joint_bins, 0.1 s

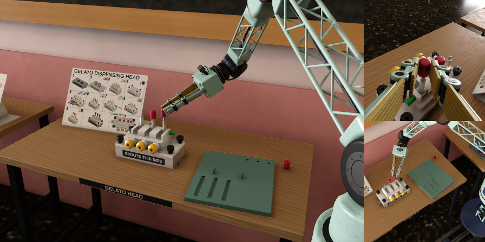R joints 57 56 84 65 70 -138, 749 -566 221, 67 55 -51, 64 -77 0, 23. Torso joints 229. Base. Camera 206 712 765, 32 -86 -40, -93 -36 2

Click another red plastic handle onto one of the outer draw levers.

128 129 127 129 129 127 19 128 128 128 128
